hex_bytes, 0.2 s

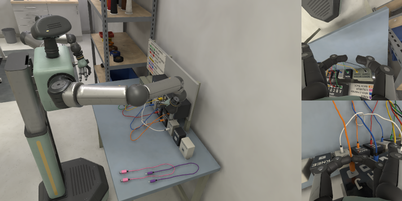R 160 836 1014, -20 91 36, -32 -41 86, 0, tips 0 -10 130, 23 89 139, 0 7 132, -23 89 140. L -444 866 1487, 36 92 -14, 15 9 98, 18, tips 0 19 129, 23 -101 131, 0 -17 130, -23 -96 135. Base. Camera 1020, 4 59 81, 100 -8 0

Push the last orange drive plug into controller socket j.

7CC7F57FD800800800FFF8008147EE8008077F48007DC7ED8008008008037FE7FE800800800DB1800800800800800800800800800800800800800800800
